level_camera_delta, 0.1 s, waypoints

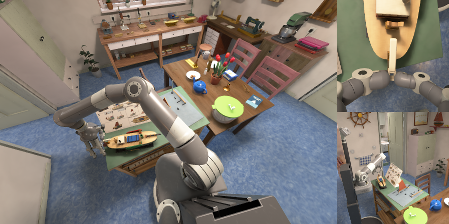R -447 734 279, 16 99 -7, 17 -9 -98, 5, tips 0 -16 158, 30 97 176, 0 12 160, -30 98 175. Camera 869, 0 82 58, 100 0 0

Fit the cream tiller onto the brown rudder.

R500505500507500502496t500504497i500500500m500495498r500500500
